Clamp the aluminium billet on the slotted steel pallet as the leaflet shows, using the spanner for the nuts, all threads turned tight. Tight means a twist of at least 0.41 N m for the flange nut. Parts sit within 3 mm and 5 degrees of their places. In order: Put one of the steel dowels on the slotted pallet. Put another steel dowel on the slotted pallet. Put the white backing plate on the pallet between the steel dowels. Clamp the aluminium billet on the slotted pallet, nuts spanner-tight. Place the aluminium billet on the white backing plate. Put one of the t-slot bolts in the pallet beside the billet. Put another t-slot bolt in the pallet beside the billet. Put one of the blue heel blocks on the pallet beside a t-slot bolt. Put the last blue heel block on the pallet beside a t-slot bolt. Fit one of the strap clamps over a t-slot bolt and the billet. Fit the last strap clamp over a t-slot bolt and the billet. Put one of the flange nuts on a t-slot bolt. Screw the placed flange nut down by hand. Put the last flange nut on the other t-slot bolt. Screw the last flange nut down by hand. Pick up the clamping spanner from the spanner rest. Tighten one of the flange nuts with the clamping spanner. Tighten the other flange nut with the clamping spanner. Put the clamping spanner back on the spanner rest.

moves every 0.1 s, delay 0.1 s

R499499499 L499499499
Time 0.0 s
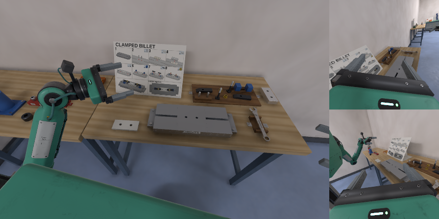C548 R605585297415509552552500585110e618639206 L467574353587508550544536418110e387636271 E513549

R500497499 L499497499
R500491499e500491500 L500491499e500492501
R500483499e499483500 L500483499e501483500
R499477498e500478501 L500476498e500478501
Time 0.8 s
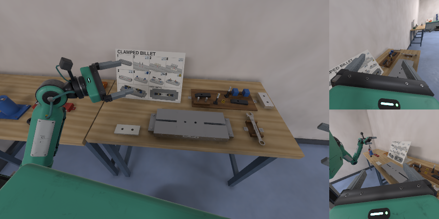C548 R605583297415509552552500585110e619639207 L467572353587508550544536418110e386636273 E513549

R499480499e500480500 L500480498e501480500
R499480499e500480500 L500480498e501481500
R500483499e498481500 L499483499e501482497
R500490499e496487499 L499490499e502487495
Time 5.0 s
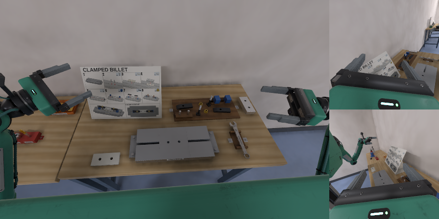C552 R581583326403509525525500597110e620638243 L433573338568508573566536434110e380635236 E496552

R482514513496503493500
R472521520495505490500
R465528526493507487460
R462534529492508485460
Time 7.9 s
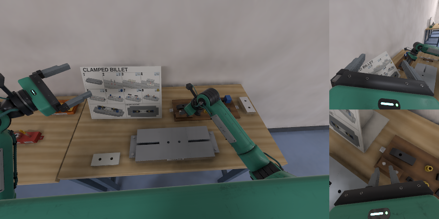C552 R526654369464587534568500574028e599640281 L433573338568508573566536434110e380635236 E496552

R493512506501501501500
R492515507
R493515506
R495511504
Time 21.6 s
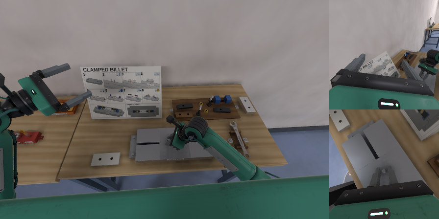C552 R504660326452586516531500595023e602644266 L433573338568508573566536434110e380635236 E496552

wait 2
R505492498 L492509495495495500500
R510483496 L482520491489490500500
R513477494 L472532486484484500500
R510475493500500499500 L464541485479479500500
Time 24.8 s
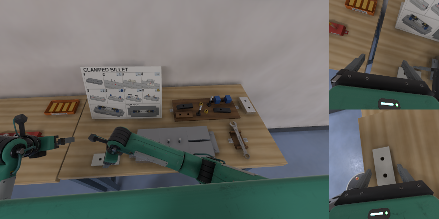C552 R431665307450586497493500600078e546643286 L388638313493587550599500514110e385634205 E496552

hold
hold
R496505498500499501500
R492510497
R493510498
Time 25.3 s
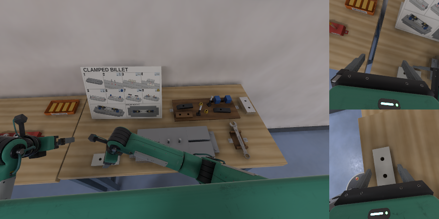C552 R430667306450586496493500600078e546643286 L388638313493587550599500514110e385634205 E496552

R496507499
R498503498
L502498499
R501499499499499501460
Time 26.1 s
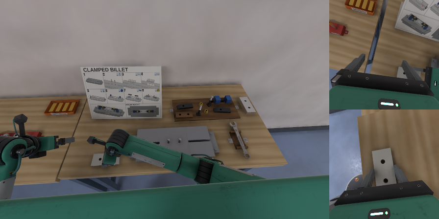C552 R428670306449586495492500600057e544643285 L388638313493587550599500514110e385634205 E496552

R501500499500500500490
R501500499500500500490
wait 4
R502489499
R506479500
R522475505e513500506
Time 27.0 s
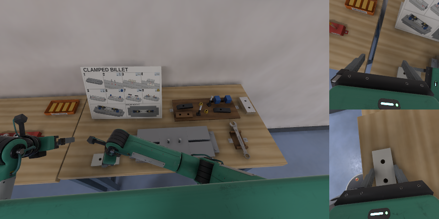C552 R428667306449586495492500600057e545642286 L388638313493587550599500514110e385634205 E496552

R539476509e528503505
R550476511
R555475512
R557478512500500500500e544498506
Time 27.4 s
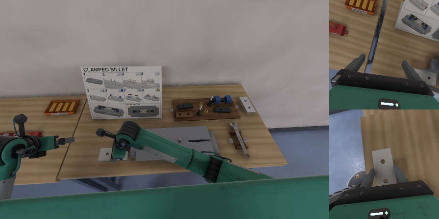C552 R443658310449586496492500600057e556643288 L388638313493587550599500514110e385634205 E496552

R558481513e545498502
R559484513e547496501
R560487513e549493499
R561490513e551491496
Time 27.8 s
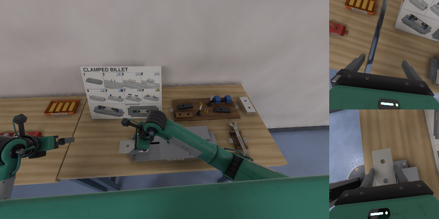C552 R468650316449586496492500600057e576642290 L388638313493587550599500514110e385634205 E496552

R561493513e552489493
R561497514e552488490
R559501513
R550504511
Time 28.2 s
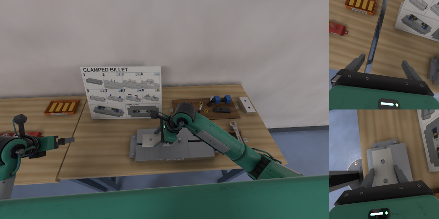C552 R494647322449586496492500600057e599637287 L388638313493587550599500514110e385634205 E496552

R539507508
R523509504500501500500
R509510501
R502506500
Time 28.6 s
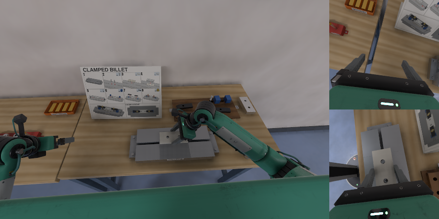C552 R510650326449586495492501600057e613632281 L388638313493587550599500514110e384634205 E496552

hold
hold
R501499499
hold
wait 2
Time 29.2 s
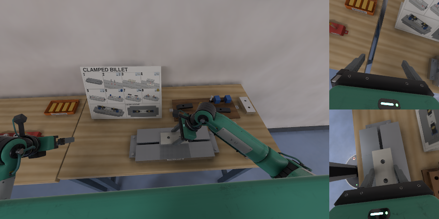C552 R511652327449586496492500600057e614632281 L388638313493587550599500514110e385634205 E496552

R500501499
R501503498501499500500
R501504498
R501504499
R501505499
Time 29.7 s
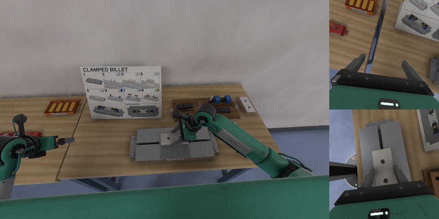C552 R511654326449586496492500600057e614633280 L388638313493587550599500514110e385634205 E496552

R501505499
R501504499
R501504499
R501505499
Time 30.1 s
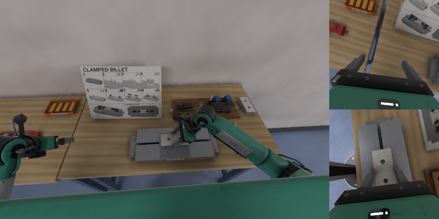C552 R511656326449586496491500600057e615633279 L388638313493587550599500514110e385634205 E496552

R500505499
R500505499
R501505499
R501505499
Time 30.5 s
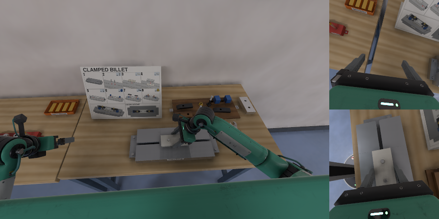C552 R511658326449586496492500600057e615633278 L388638313493587550599500514110e385634205 E496552

R501505499
R500504499
R500504499
R501503500
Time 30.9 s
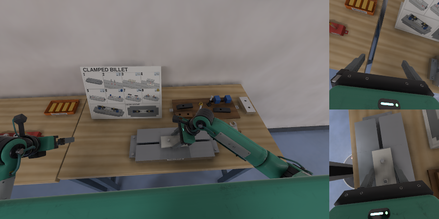C552 R511661326449586496491500600057e615634277 L388638313493587550599500514110e385634205 E496552

R501501500
hold
hold
R501499499500500500500
hold
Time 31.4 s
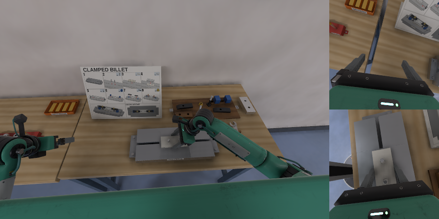C552 R511661326449586495492500600057e615634277 L388638313493587550599500514110e385634205 E496552

hold
hold
R500499499500500500512
hold
hold
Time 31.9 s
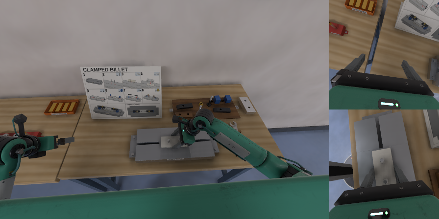C552 R511661326449586495492501600068e614634277 L388638313493587550599500514110e385634205 E496552

hold
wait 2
R506491500501500500500
R514484502501501500500
R524483507501506500500
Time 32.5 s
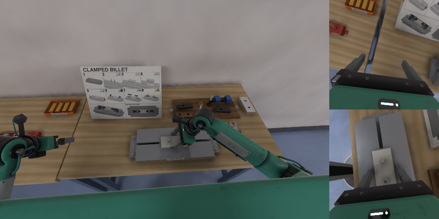C552 R512660326449586496492500600069e615633277 L388638313493587550599500514110e385634205 E496552

R534486514501511500500
R544488521500516501500
R552489527500520501500e529483481
R556491529500522500500e527483480
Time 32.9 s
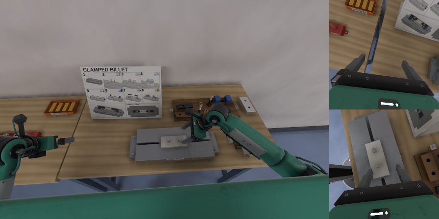C552 R526654333449586504507499600069e626627274 L388638313493587550599500514110e385634205 E496552

R557492529500522500505e525482481
R557493529501522500500e523482483
R557494529501522500500e520484484
R557496529501522500500
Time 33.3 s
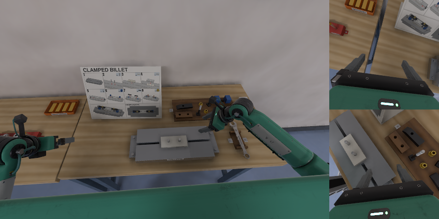C552 R551651346453585521540499592074e637619265 L388638313493587550599500514110e384634205 E496552

R557498529501522500500
R557500528500522500500
R558501528500522500500
R558502528501522500500e503497495
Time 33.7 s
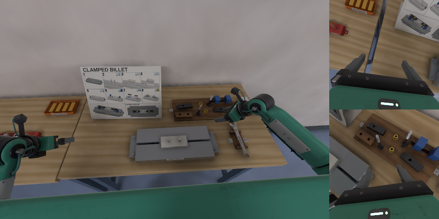C552 R576650360462585536568500573074e643613260 L388638313493587550599500514110e384634205 E496552

R558503528501523500500e500501498
R558505527501523500500e498502502
R558507527501522499500e496503506
R557510527500522499500
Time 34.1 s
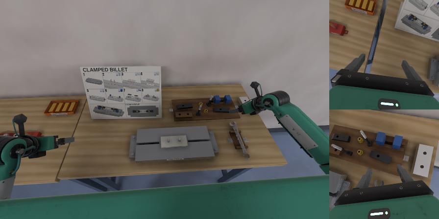C552 R605652375478585548591500542074e644612260 L388638313493587550599500514110e384634205 E496552

R555511526501522500500
R547511522501519500500
R536511518500514499500
R520510513500508499500
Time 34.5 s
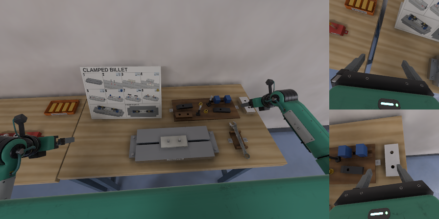C552 R625657385491585553599501515074e641614263 L388638313493587550599500514110e384634205 E496552

R506509508
R500505504501501499500
hold
R499499499500500500500
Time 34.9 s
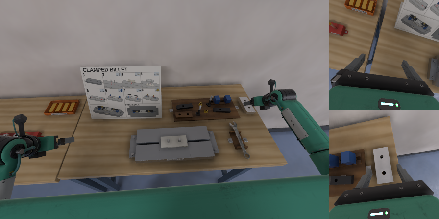C552 R631661389496584553600500508074e639616267 L388638313493587550599500514110e384634205 E496552

R499499499
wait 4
R499498499
hold
R499499499
hold
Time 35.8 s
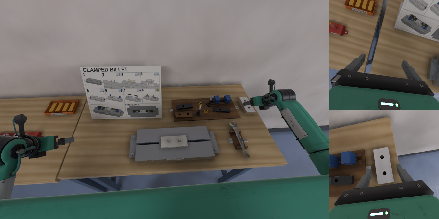C552 R630661390496585553600500508074e639616267 L388638313493587550599500514110e384634205 E496552

hold
R498506503499500500500
R496514507
R497518510
R499517509
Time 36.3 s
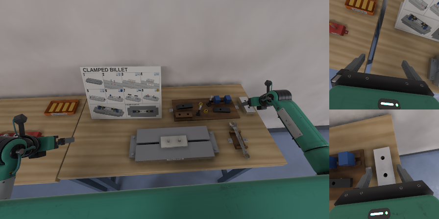C552 R629667393495585552600500508074e636618271 L388638313493587550599500514110e384634205 E496552

R499512507500500500500
R499507504
R499502502
hold
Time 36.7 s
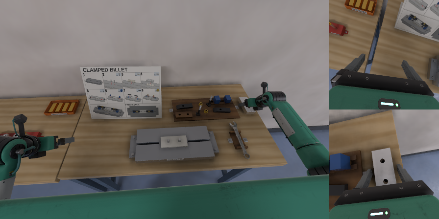C552 R629671395495585552600501508074e634619273 L388638313493587550599500514110e384634205 E496552

hold
R500499499500500500460
R500499499500500500460
R500499499500500500460
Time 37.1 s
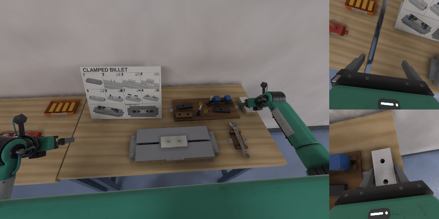C552 R629671395495585552600500508054e633619273 L388638313493587550599500514110e384634205 E496552

R499499499500500500490
R499499499500500500490
R499499499500500500490
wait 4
R499488498
R495477497500498500500e505496498
R483469491501493500500e508494494
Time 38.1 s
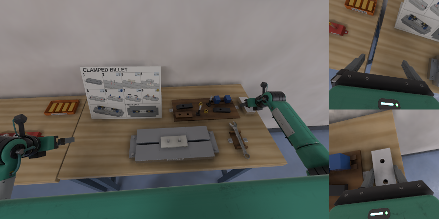C552 R628668395495585552600500508054e634618273 L388638313493587549599500514110e384634204 E496552

R469467483501487500500e511493489
R460464478500483500500
R454464476500481500500
R452464475500481500500
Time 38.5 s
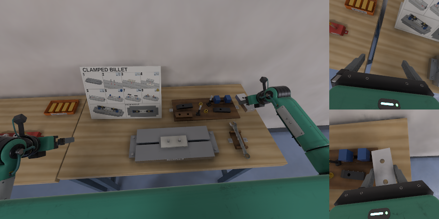C552 R615654387485585550596500529054e640614268 L388637313493587550599500514110e384634205 E496552

R451466473500480500500
R449471472500480501500
R446478471500480501500
R444487469500480500500e497504501
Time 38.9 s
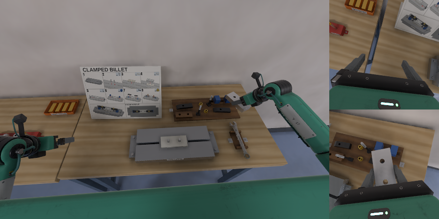C552 R596643377473585544585500552054e643611266 L388637313493587550599500514110e384634205 E496552

R444493469501480500500
R443496468500480501500
R444497468500480501500
R444498468500480500500
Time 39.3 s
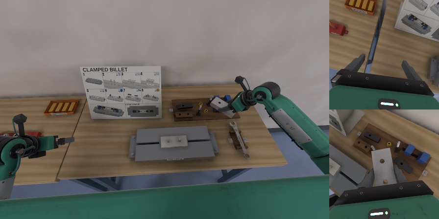C552 R569639361459585533563500578054e641613268 L388637313493587550599500514110e384634205 E496552

R444498468500480500500
R444498468500481501500e480517514
R444498467500481501500
R444497467500480501500
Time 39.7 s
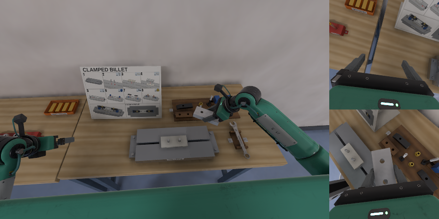C552 R545639347452585519537500593054e633620274 L388638313493587549599500514110e384634205 E496552

R445498467500480500500
R447504468500481500500
R451510470500481501500
R460516475500484501500
